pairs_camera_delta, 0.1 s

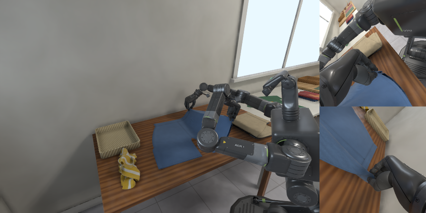R 250 23 1391, -9 84 53, -93 12 -35, 0, tips 19 39 122, 22 53 126, 3 45 125, -12 47 121, -28 49 109. L 443 74 993, 2 92 40, -91 18 -37, 0, tips 13 -36 123, 22 -47 125, 3 -47 126, -12 -47 121, -27 -49 110. Base. Camera 701, -5 -91 -41

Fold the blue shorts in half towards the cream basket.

R: position x=-6 y=-5 z=-6 thumb thumb_x=-2 thumb_y=+14 thumb_z=-5 index index_x=-2 index_y=-14 index_z=-6 middle middle_x=+1 middle_y=-5 middle_z=-3 ring ring_x=+0 ring_y=+1 ring_z=+0 little little_x=+0 little_y=+1 little_z=+0 | L: position x=-23 y=-12 z=-15 rotation rx=+0.9 ry=+1.0 rz=-1.0 thumb thumb_x=+7 thumb_y=-38 thumb_z=-22 index index_x=-4 index_y=+24 index_z=-13 middle middle_x=+2 middle_y=+13 middle_z=-7 ring ring_x=+0 ring_y=+0 ring_z=+0 little little_x=+0 little_y=+0 little_z=+0 | base forward=+0 left=+0 turn_left=+0.0
